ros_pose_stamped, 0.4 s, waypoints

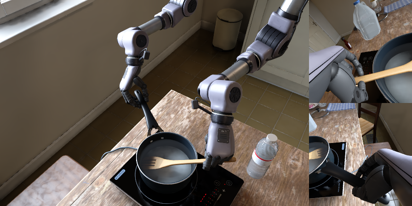R 524 -35 928, -17 57 -80, 93 -17 -32, 18, tips 15 28 124, 22 64 126, 5 59 125, -11 55 122, -30 57 109. L 537 290 916, 11 -5 -99, -72 -69 -5, 5, tips 15 -30 109, 22 -56 111, 5 -45 63, -12 -43 56, -28 -40 51. Base. Camera 952 517 1627, -47 -53 -71, -75 67 0
right_pose: {position: {x: 0.5238, y: -0.0345, z: 0.9281}, orientation: {x: -0.758, y: -0.572, z: -0.111, w: 0.292}}
right_gripper: {position: 0.0180}
right_thumb: {thumb_x: 0.0149, thumb_y: 0.0283, thumb_z: 0.1242}
right_index: {index_x: 0.0220, index_y: 0.0640, index_z: 0.1256}
right_middle: {middle_x: 0.0050, middle_y: 0.0588, middle_z: 0.1253}
right_ring: {ring_x: -0.0115, ring_y: 0.0550, ring_z: 0.1219}
right_little: {little_x: -0.0301, little_y: 0.0565, little_z: 0.1088}
left_pose: {position: {x: 0.5370, y: 0.2901, z: 0.9164}, orientation: {x: -0.918, y: 0.391, z: -0.062, w: 0.001}}
left_gripper: {position: 0.0054}
left_thumb: {thumb_x: 0.0155, thumb_y: -0.0303, thumb_z: 0.1090}
left_index: {index_x: 0.0217, index_y: -0.0564, index_z: 0.1108}
left_middle: {middle_x: 0.0050, middle_y: -0.0449, middle_z: 0.0626}
left_ring: {ring_x: -0.0118, ring_y: -0.0432, ring_z: 0.0555}
left_little: {little_x: -0.0278, little_y: -0.0404, little_z: 0.0510}
base: {forward: 0.0000, left: 0.0000, turn_left: 0.000}

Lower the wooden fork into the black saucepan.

right_pose: {position: {x: 0.5237, y: -0.0346, z: 0.9284}, orientation: {x: -0.757, y: -0.573, z: -0.111, w: 0.292}}
right_gripper: {position: 0.0036}
right_thumb: {thumb_x: 0.0171, thumb_y: 0.0479, thumb_z: 0.1185}
right_index: {index_x: 0.0210, index_y: 0.0511, index_z: 0.1223}
right_middle: {middle_x: 0.0050, middle_y: 0.0528, middle_z: 0.1225}
right_little: {little_x: -0.0299, little_y: 0.0566, little_z: 0.1088}
left_pose: {position: {x: 0.5370, y: 0.2902, z: 0.9165}, orientation: {x: -0.918, y: 0.391, z: -0.062, w: 0.001}}
left_gripper: {position: 0.0080}
left_thumb: {thumb_x: 0.0155, thumb_y: -0.0281, thumb_z: 0.1091}
left_index: {index_x: 0.0217, index_y: -0.0586, index_z: 0.1110}
left_middle: {middle_x: 0.0050, middle_y: -0.0449, middle_z: 0.0632}
left_ring: {ring_x: -0.0117, ring_y: -0.0432, ring_z: 0.0555}
left_little: {little_x: -0.0276, little_y: -0.0405, little_z: 0.0510}
